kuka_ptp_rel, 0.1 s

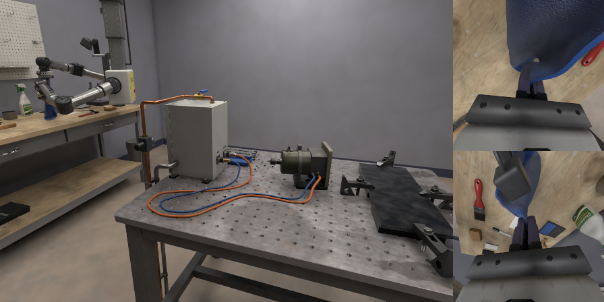R joints 107 3 -85 68 -76 101 -30, 549 61 268, 0 0 -100, 99 12 0, 4. L joints 66 45 -52 106 92 -80 -31, 530 158 142, 12 -57 -81, -99 -9 -8, 3. Torso joints 282. Base. Camera -427 2515 443, -18 -93 -31, -98 19 0

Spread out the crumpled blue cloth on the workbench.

R: PTP_REL {A1 -0.07, A2 0.10, A3 -0.34, A4 -0.74, A5 -0.10, A6 -0.11, A7 2.14}
R: GRIP(0.0)
L: PTP_REL {A1 2.64, A2 -1.86, A3 -0.98, A4 -4.85, A5 0.10, A6 -3.74, A7 -5.12}
L: GRIP(0.0)
